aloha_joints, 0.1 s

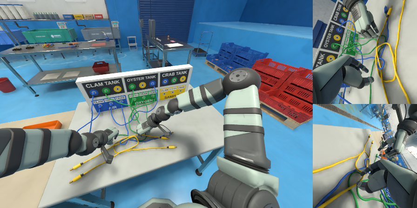R joints 134 39 28 121 6 -9 -101, 453 -119 847, 25 0 -97, 11 99 3, 8, tips 11 25 104, 16 54 106, 5 37 62, -8 34 55. L joints 151 -8 20 124 -5 14 -34, 470 32 883, 22 15 -96, -65 76 -3, 8, tips 13 -25 104, 13 -53 105, 5 -37 63, -8 -34 55. Torso joints 629. Base. Head -27 41. Camera 129 -39 1369, 67 -34 -66, -45 -89 0
[2.641, -0.140, 0.343, 2.159, -0.082, 0.247, -0.587, 0.09, 0.013, -0.025, 0.104, 0.013, -0.053, 0.105, 0.005, -0.037, 0.063, -0.008, -0.034, 0.055, 2.338, 0.675, 0.487, 2.110, 0.112, -0.150, -1.760, 0.10, 0.011, 0.025, 0.104, 0.016, 0.054, 0.106, 0.005, 0.037, 0.062, -0.008, 0.034, 0.055, 0.629, 0.000, 0.000, 0.000, -0.465, 0.723]

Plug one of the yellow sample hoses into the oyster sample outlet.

[2.641, -0.140, 0.343, 2.159, -0.082, 0.247, -0.586, 0.10, 0.013, -0.025, 0.104, 0.012, -0.053, 0.105, 0.005, -0.037, 0.063, -0.008, -0.034, 0.056, 2.278, 0.606, 0.518, 2.003, 0.054, -0.313, -1.876, 0.10, 0.011, 0.025, 0.104, 0.014, 0.054, 0.105, 0.005, 0.037, 0.063, -0.008, 0.034, 0.055, 0.629, 0.000, 0.000, 0.000, -0.465, 0.723]
